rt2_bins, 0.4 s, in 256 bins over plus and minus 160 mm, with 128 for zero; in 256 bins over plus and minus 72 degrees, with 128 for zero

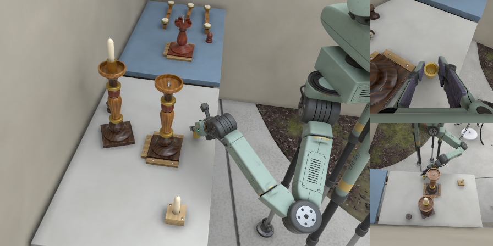R 571 -189 66, 10 -74 -67, -98 -19 6, 31. Camera 893 771 978, -20 -72 -66, -98 21 7

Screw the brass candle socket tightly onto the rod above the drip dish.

0 148 113 189 128 128 147 210
